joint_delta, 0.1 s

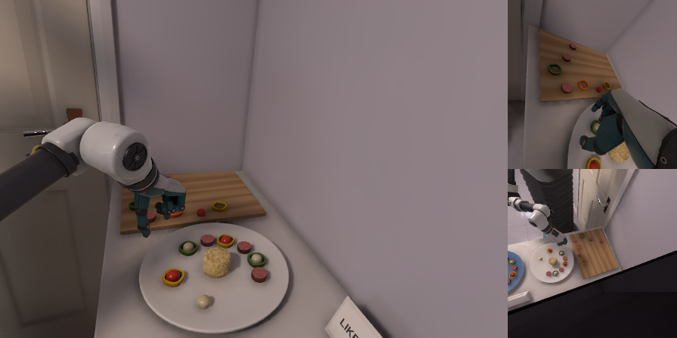R joints 2 34 113 39 -74 -6, 445 -330 79, 0 0 -100, 95 32 0, 34, tips 15 13 124, 15 81 125, 7 43 74, -10 40 66, -22 39 60. Torso joints 438. Base. Camera 157 -765 432, 75 53 -39, 61 -79 11

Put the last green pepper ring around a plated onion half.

R560372487435418411501t500500500i500500500m500500500r500500500l500499499 B500500500
